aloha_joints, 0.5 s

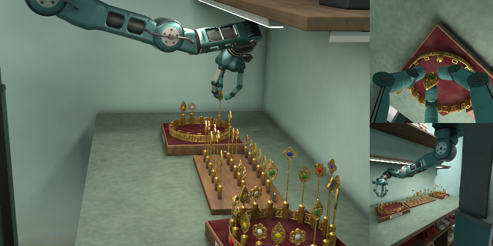R joints -15 65 32 52 -98 106, 589 254 149, -21 15 -97, 16 -97 -19, 22, tips 0 -19 153, 17 10 153, -17 10 152. Torso joints 679. Base. Camera 305 -1393 534, 10 95 -28, 100 -9 1
[-0.257, 1.134, 0.564, 0.913, -1.717, 1.843, 0.15, 0.000, -0.019, 0.153, 0.017, 0.010, 0.153, -0.017, 0.010, 0.152, 0.679, 0.000, 0.000, 0.000]

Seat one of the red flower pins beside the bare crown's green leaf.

[-0.190, 1.060, 0.879, 1.044, -1.858, 2.029, 0.15, 0.000, -0.019, 0.153, 0.016, 0.009, 0.153, -0.016, 0.009, 0.152, 0.679, 0.000, 0.000, 0.000]
